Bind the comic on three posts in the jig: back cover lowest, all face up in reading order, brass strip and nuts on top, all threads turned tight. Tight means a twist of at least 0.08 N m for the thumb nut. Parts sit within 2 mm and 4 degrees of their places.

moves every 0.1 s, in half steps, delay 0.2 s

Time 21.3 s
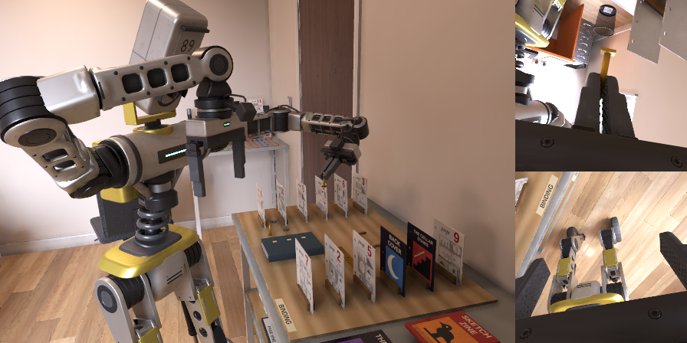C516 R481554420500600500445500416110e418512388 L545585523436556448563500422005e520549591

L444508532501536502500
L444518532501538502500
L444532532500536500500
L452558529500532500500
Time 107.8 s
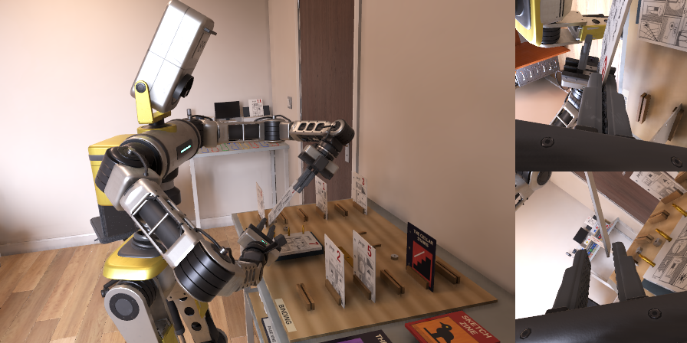C516 R505614512527484595574567491008e474587400 L525592515434573480575566492001e514558581

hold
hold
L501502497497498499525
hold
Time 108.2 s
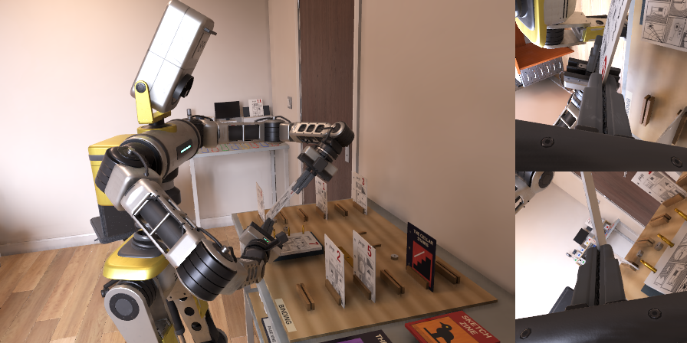C516 R505614513526484595574567491001e474587400 L524593516433572480574567491001e514558581

L500502500498498501500
hold
L503500501
L508494502
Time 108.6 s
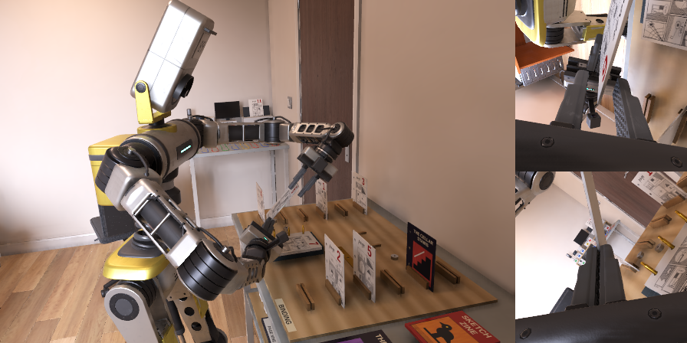C516 R506613513527483595574567491001e474587401 L524593515433571480574567491026e514558581

L512488504
L518480505
R500500500501500502500 L523476508e504476492
R503504501500500510500 L525472515499500498500e502466499
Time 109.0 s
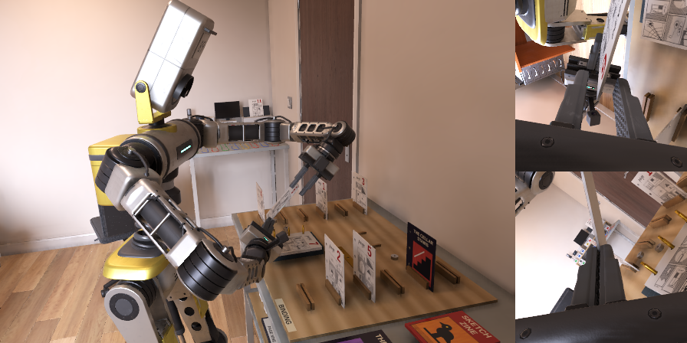C516 R506614513527483595574567491001e474587401 L526592516433571479574567491026e514558581

R506508501498500521500 L523474523499500496500e498464508
R507510500496498529500 L505490535500498490500e487470531
R508514502497498534500 L485512542500498486500e475486559
R508514502495498535500 L476522546500498486500e468500566
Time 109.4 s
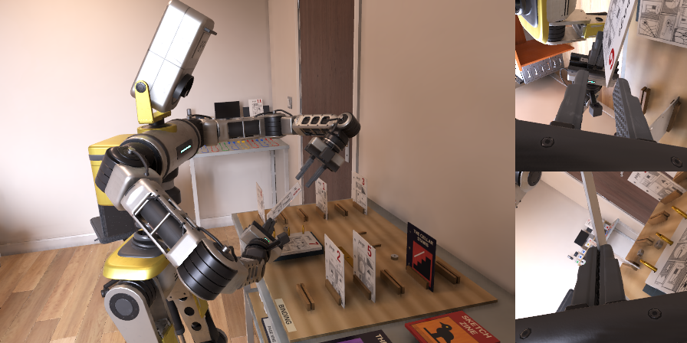C516 R506615513528487595566574490001e475586400 L531586520435573479575565491026e514550583

R508512502496498537500 L473522545501498484500
R508516502496498537500 L475522544501498484500
R508512502496498537500 L475520544499500484500
R508514502496498537500 L475522544500500486500
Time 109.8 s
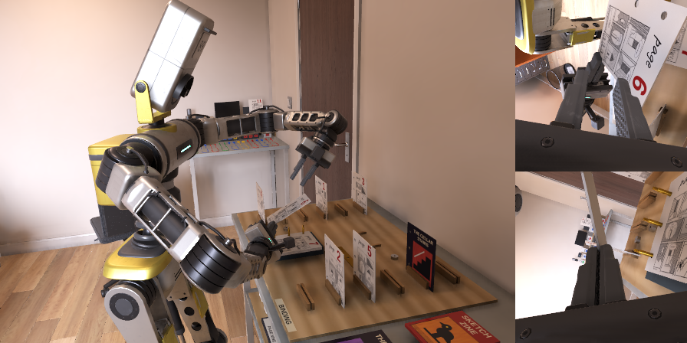C516 R508618514529498596543589489001e477582401 L526590530444580478583556493026e507550597

R507514500495498535500 L475520541501498487500
R509514499496500532500 L479518536501498487500
R507516500497500531500 L482516530499500488500
R504522502499498523500 L485512525500500493500
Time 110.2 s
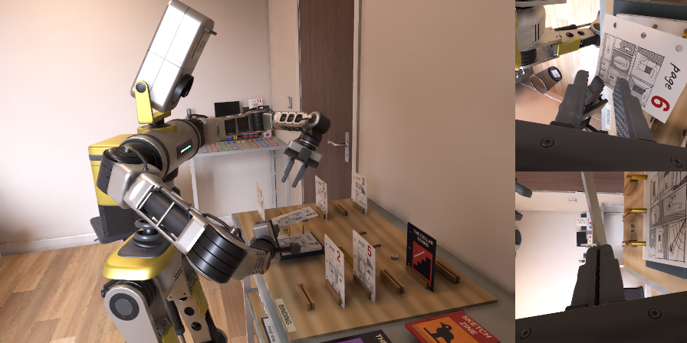C516 R510621514526509596518597486001e481578402 L520595539454586477588546494026e498551608

R503526501499498513500 L489508520501500494500
R502518499499500506500
hold
L500500500
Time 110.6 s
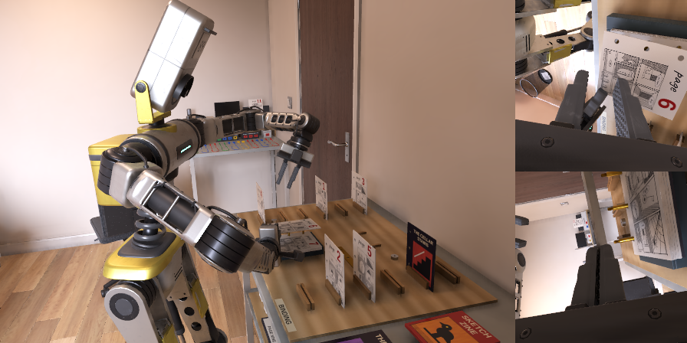C516 R511626514524514596503599485001e483576404 L517597544459588477591541494026e493551612

hold
hold
hold
R501500494500496500500 L518504473498496494500
R502500489500492500500 L539510444495492489500
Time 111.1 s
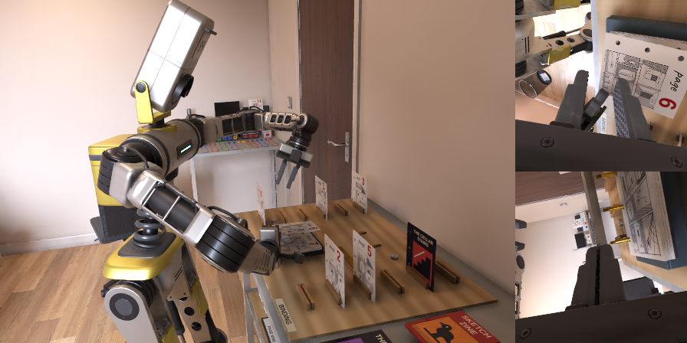C516 R511626514524514596503599485001e483576404 L517597544459588477591541494026e493551612

R503504486500492500500 L555514425495490486500
R502508489498494501500 L561514416494488485500e546500451
R501512494 L562514411494488480500e546496446
R500516500 L565514411494486480500
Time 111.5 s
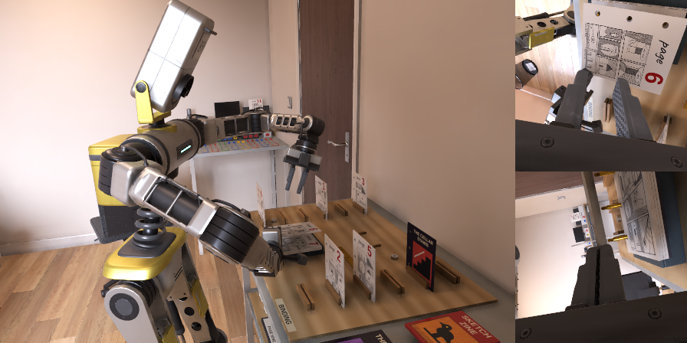C516 R511627511519515597503599484001e486572405 L528600529469591472595532499026e502552603

R498520501 L565514411495486482500
R500520500 L565514411494488480500
R500522500 L564514410492488481500
R500524500 L565514411492488481500
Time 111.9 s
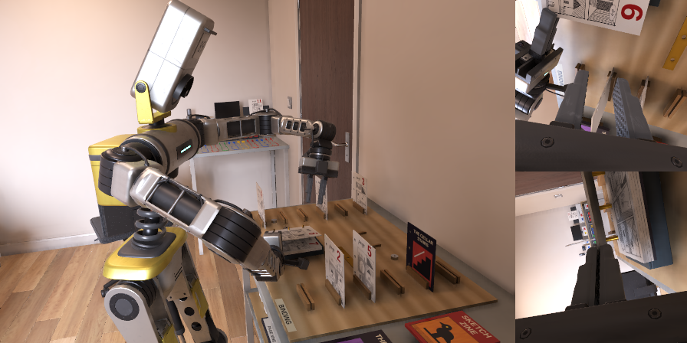C516 R511631511519515597503599484001e486574407 L542603509485593466598518507026e511553589

R500516500 L565516411494488480500
L564514414495486482500
L557510424494488485500
L544508440495492486500
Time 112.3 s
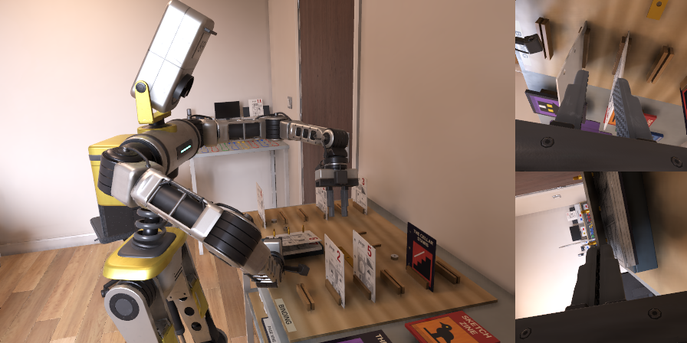C516 R511634511519515597503599484001e486576408 L556606490500592460599506515026e517555573

L526506467
L509502489499498496500
L502500499499498498500
hold
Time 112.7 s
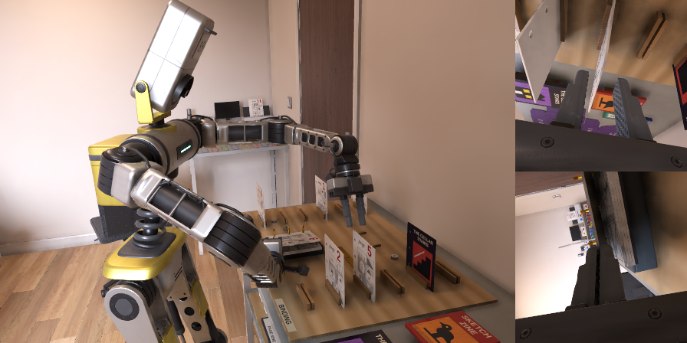C516 R511634511519515597503599484001e486576408 L562607481508591459598500519026e519555565

hold
hold
R500500500502500499515 L499512503501500497500
L498526501
L498534501501500497500
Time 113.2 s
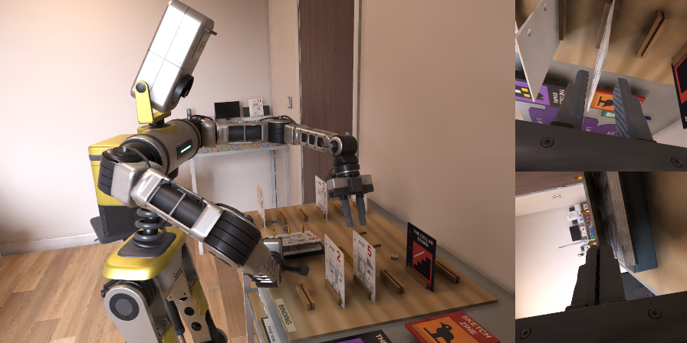C516 R511634511519515597503599484001e486576408 L562607482508591459598500519026e519555565

L500536500
L500530500
L500520500
L500510500
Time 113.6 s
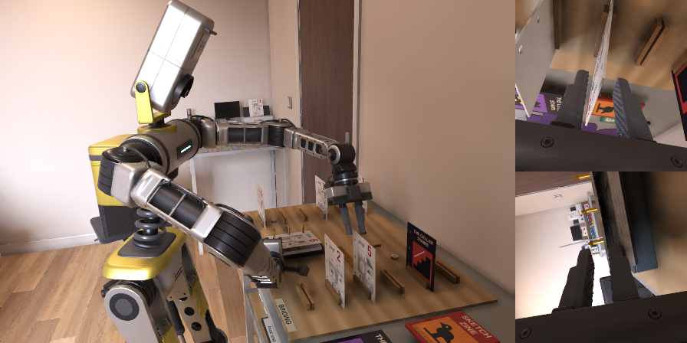C516 R511634511519514597504599485016e486576408 L562615482510591459598498519026e518559565

hold
hold
L500500500500500500474
hold
